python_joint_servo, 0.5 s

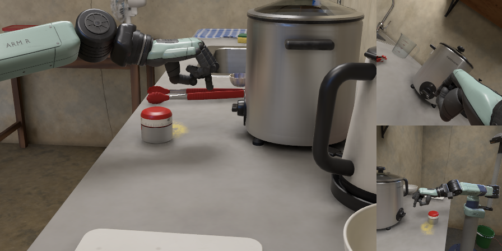R joints 83 -76 90 58 35 35 45, 464 674 1014, 55 15 -82, 79 22 57, 0, tips 21 44 80, 17 48 124, 6 43 75, -10 41 66, -22 38 60. Camera 547 -247 1254, -12 94 -33, 99 13 -1
arm.servo_j([1.441, -1.330, 1.573, 1.004, 0.618, 0.602, 0.789])
arm.gripper.move(0.000)
arm.move_thumb(0.021, 0.044, 0.080)
arm.move_index(0.017, 0.048, 0.124)
arm.move_middle(0.006, 0.043, 0.075)
arm.move_ring(-0.010, 0.041, 0.066)
arm.move_little(-0.022, 0.038, 0.060)

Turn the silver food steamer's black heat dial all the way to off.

arm.servo_j([1.627, -1.413, 1.558, 0.735, 0.621, 0.672, 0.904])
